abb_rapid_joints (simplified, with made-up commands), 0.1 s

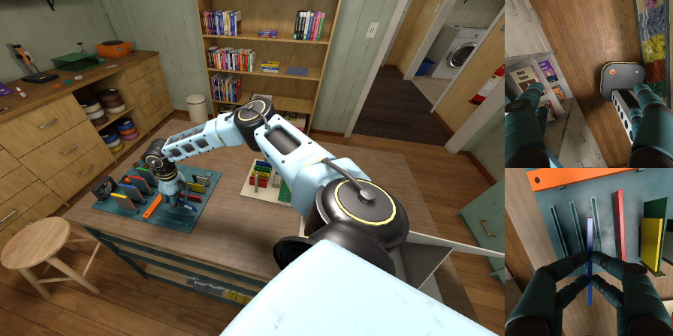R joints 89 38 -114 72 -83 66 -68, 557 -256 88, 0 0 -100, 18 -98 0, 0, tips 19 -7 130, 19 9 130, -19 9 131, -19 -7 130. L joints 99 104 -96 139 -89 93 -55, 300 359 231, 0 0 -100, 0 -100 0, 112, tips 19 66 131, 19 -66 131, -19 -66 131, -19 66 131. Torso joints 754. Base. Head -55 44. Camera 102 -65 658, 41 -59 -70, -82 -57 0
T_ROB_R: MoveAbsJ [89.1,38.1,-113.7,72.0,-83.1,66.3,-67.6], v10, fine, tool0;
T_ROB_R: g_MoveTo 0.0;
T_ROB_R: Set_thumb [18.5,-6.6,130.2];
T_ROB_R: Set_index [18.6,9.4,130.4];
T_ROB_R: Set_middle [-18.6,9.1,130.8];
T_ROB_R: Set_ring [-18.6,-7.0,130.4];
T_ROB_L: MoveAbsJ [98.9,104.1,-95.7,139.1,-89.4,93.3,-54.9], v10, fine, tool0;
T_ROB_L: g_MoveTo 111.7;
T_ROB_L: Set_thumb [18.6,66.1,131.0];
T_ROB_L: Set_index [18.6,-66.1,131.0];
T_ROB_L: Set_middle [-18.6,-66.1,131.0];
T_ROB_L: Set_ring [-18.6,66.1,131.0];
Set_torso [753.8];
Set_base [0.0,0.0,0.0];
Set_head [-54.9,44.0];

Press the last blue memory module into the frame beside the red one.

T_ROB_R: MoveAbsJ [97.7,54.5,-118.3,91.0,-85.8,68.3,-39.7], v800, fine, tool0;
T_ROB_R: Set_thumb [18.5,14.6,118.0];
T_ROB_R: Set_index [18.6,-21.9,110.0];
T_ROB_R: Set_middle [-18.6,-23.2,109.2];
T_ROB_R: Set_ring [-18.6,23.1,110.1];
T_ROB_L: MoveAbsJ [99.0,104.1,-95.7,139.1,-89.3,93.4,-54.9], v10, fine, tool0;
